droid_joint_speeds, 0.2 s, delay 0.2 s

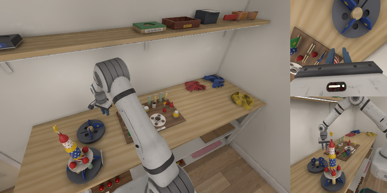R joints -12 45 90 0 45 -119, 646 129 915, 0 0 -100, 75 67 0, 25. Torso joints 547. Camera 0 115 1586, 68 -31 -66, -42 -91 0

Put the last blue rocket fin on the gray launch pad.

[0.19, -0.09, 0.18, 0.01, -0.09, 0.52, 0.78, 0.000]
